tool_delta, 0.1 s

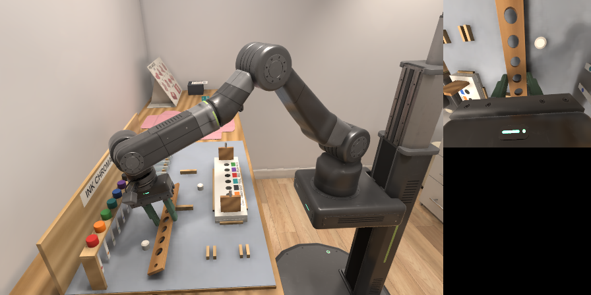R -165 492 552, 28 96 1, -96 28 -3, 40. Base. Camera 539, -1 46 89, 100 3 0

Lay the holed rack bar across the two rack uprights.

R500498489500500500495 B500500500
